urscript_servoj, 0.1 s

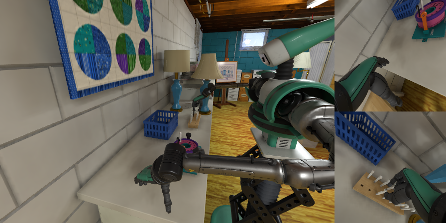R joints 119 102 -123 117 69 -52 21, 419 -431 129, 0 0 -100, 100 1 0, 9, tips 15 30 125, 16 63 126, 6 44 75, -10 40 66, -21 39 60. L joints 30 90 -36 92 116 -54 -48, 445 455 136, 0 1 -100, -77 63 1, 96, tips 15 17 120, 21 -111 122, 4 -112 123, -12 -112 118, -28 -109 99. Torso joints 356. Base. Camera 303 800 548, 28 -90 -34, -96 -29 -1
servoj([2.0721, 1.7824, -2.1470, 2.0419, 1.2129, -0.9003, 0.3668]) # right
rq_move(232) # right
set_thumb([0.015, 0.030, 0.125]) # right
set_index([0.016, 0.063, 0.126]) # right
set_middle([0.006, 0.044, 0.075]) # right
set_ring([-0.010, 0.040, 0.066]) # right
set_little([-0.021, 0.039, 0.060]) # right
servoj([0.5269, 1.5756, -0.6318, 1.6090, 2.0240, -0.9470, -0.8318]) # left
rq_move(0) # left
set_thumb([0.015, 0.017, 0.120]) # left
set_index([0.021, -0.111, 0.122]) # left
set_middle([0.004, -0.112, 0.123]) # left
set_ring([-0.012, -0.112, 0.118]) # left
set_little([-0.028, -0.109, 0.099]) # left
set_torso([0.356])
set_base([0.000, 0.000, 0.0000])

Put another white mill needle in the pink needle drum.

servoj([2.0598, 1.7821, -2.1580, 2.0408, 1.2000, -0.8794, 0.3739]) # right
set_index([0.015, 0.063, 0.126]) # right
set_middle([0.004, -0.111, 0.123]) # left
set_ring([-0.013, -0.112, 0.119]) # left
set_base([0.000, 0.000, 0.0001])
